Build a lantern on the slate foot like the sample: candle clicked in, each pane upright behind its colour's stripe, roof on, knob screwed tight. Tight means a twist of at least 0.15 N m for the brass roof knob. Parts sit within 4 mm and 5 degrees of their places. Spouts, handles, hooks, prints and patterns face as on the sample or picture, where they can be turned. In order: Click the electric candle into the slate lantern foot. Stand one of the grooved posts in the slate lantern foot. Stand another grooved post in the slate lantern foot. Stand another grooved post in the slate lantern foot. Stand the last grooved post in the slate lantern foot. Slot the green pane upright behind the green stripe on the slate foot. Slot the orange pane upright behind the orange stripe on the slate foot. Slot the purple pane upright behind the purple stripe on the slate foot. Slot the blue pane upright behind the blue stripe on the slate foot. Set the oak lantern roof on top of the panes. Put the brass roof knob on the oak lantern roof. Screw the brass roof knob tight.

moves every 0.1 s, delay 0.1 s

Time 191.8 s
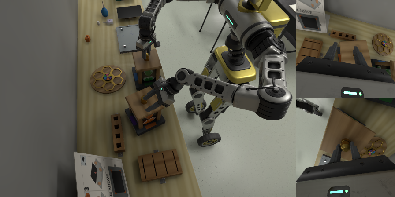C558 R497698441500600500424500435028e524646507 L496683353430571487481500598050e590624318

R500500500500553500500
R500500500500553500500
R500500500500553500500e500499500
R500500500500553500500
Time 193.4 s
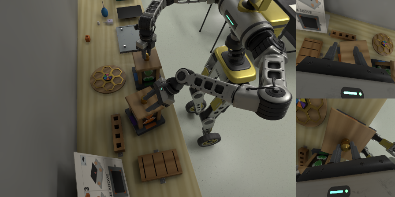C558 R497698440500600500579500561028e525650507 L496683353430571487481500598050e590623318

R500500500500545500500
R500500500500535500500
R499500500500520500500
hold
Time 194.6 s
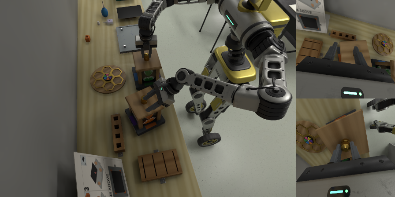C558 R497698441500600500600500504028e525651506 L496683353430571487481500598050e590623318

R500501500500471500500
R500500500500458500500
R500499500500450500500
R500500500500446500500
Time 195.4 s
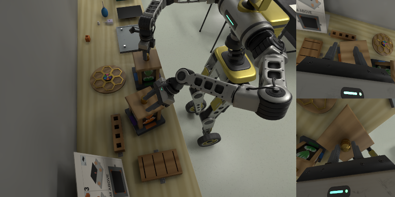C558 R497698441500600500512500599037e525649507 L496683353430571487481500598050e590623318

R500500500500445500500
R500500500500445500500
R500500500500445500500
R500500500500445500500
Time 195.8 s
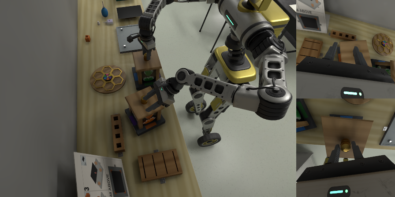C558 R497698440500600500435500576037e525647507 L496683353430571487481500598050e590623318

R500500500500445500500
R500500500500445500500
R500500500500445500500
R500500500500445500500
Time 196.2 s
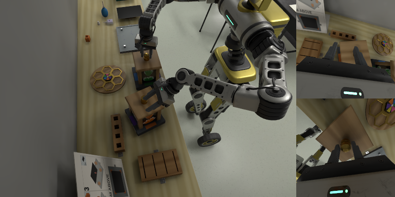C558 R497698440500600500400500494037e524646507 L496683353430571487481500598050e590623318

R499500500500445500500
R499500500500445500500
R500500500500446500500
R500499500500454500500
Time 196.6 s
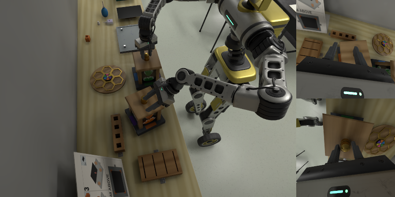C558 R497698440500600500429500430037e524645507 L496683353430571487481500598050e590623318

R500499500500465500500
R500500500500480500500
hold
hold
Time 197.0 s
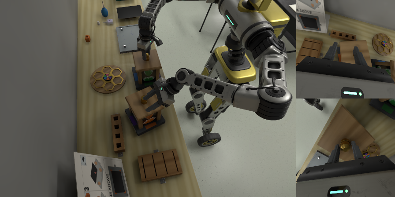C558 R497698440500600500456500410037e524645507 L496683353430571487481500598050e590623318

hold
R500500500500500500497
hold
R500500500500500500497
hold
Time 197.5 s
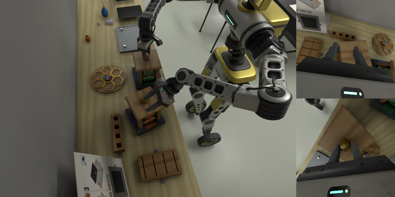C558 R497698440500600500456500410031e524645507 L496683353430571487481500598050e590623318

R500500500500500500497
hold
R500500500500500500497
hold
R500500500500507500500
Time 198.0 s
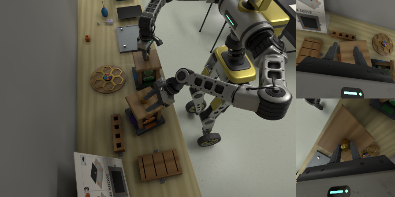C558 R497698440500600500456500410028e524645507 L496683353430571487481500598050e590623318

R500500500500521500500
R500500500500535500500
R500500500500547500500
R500500500500553500500
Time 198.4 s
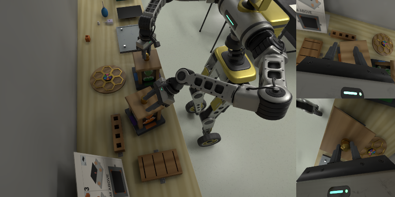C558 R497698440500600500426500432028e524645507 L496683353430571487481500598050e590623318

R500501500500555500500
R500501500500556500500
R500501500500556500500
R500500500500556500500
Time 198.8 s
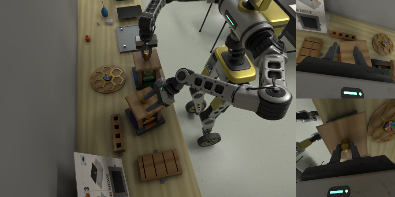C558 R497698440500600500400500507029e525646507 L496683353430571487481500598050e590623318

R500500500500556500500
R500501500500556500500
R500501500500555500500
R500500500500556500500e500501500
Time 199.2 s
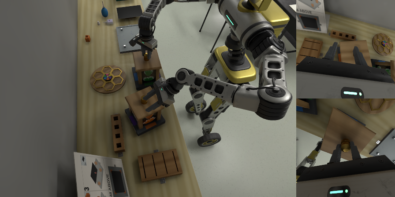C558 R497698441500600500438500578028e525648507 L496683353430571487481500598050e590623318

R500501500500556500500
R500501500500556500500
R500500500500556500500
R500500500500556500500
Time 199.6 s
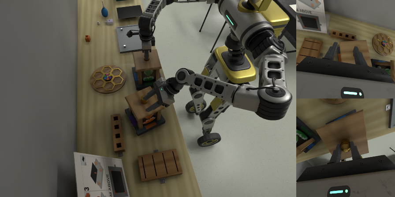C558 R497698441500600500515500599029e525649507 L496683353430571487481500598050e590623319

R500500500500555500500
R500500499500555500500
R500501499500556500500
R499501500500551500500
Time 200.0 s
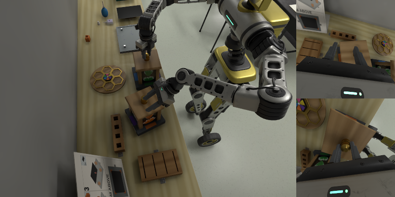C558 R497698441500600500583500556029e525650507 L496683353430571487481500598050e590623319

R500501500500542500500
R500501500500529500500
R500500500500514500500
hold
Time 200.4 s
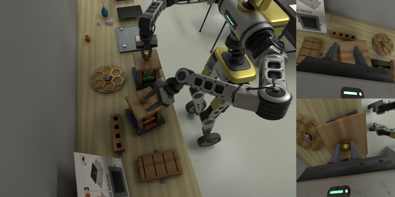C558 R497698441500600500600500506028e525652506 L496683353430571487481500598050e590623318

R499500500500501500497
R499500500500500500497
hold
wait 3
R500500500500500500490
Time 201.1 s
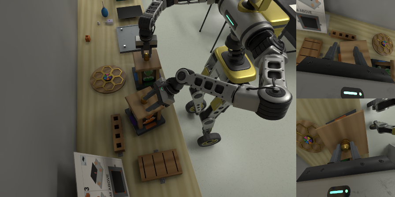C558 R497698441500600500600500505028e525652506 L496683353430571487481500598050e590623319

R500500500500501500490
R500500500500504500490
R500500500500508500500
R499500500500511500500
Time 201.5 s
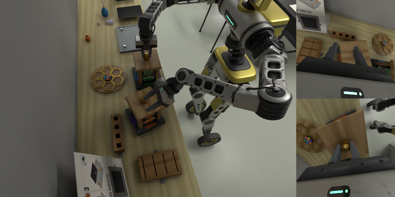C558 R497698441500600500600500504027e525652506 L496683353430571487481500598050e590623319

R499500500500512500500
hold
hold
hold
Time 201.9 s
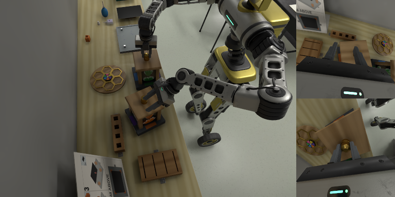C558 R497698441500600500600500494027e525652506 L496683353430571487481500598050e590623319

hold
hold
R499500499500503501533
hold
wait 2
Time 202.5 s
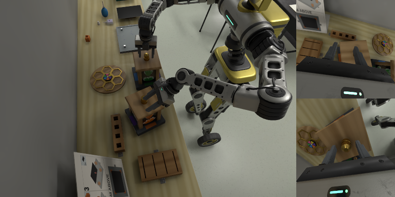C558 R497698440499600500600501492060e525652506 L496683353430571487481500598050e590623318

hold
hold
R501496500
R501489500
R500476500
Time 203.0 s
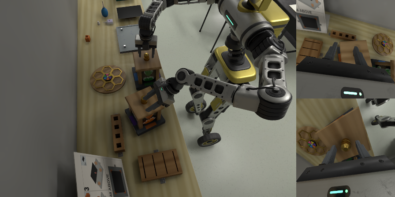C558 R497696440499600500600501491060e525651506 L496683353430571487481500598050e590623319

R500462500
R500454500e497470499
R500452500e498457500 Le500500500
R500458501500500499500e500456499
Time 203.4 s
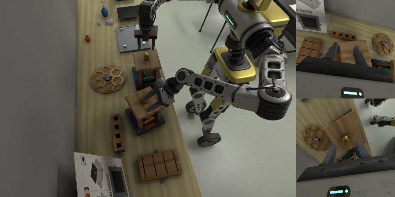C558 R497675440499600500600501491060e524638506 L496683353430571487481500598050e590624319

R500470500e502468500
R500484500e502481500
R500494500
hold
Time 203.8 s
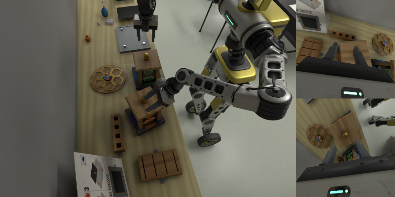C558 R497669440500600500600500491060e524628506 L496683353430571487481500598050e590624319

hold
hold
hold
hold
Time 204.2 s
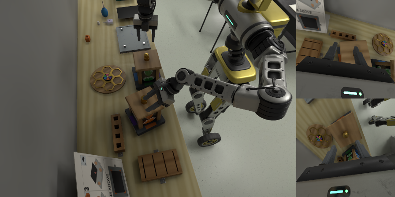C558 R497669441500600500600500491060e524628506 L496683353430571487481500598050e590624318

hold
hold
hold
hold
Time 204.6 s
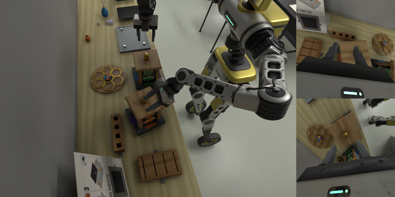C558 R497669441500600500600500491060e524629506 L496683353430571487481500598050e590624318

done
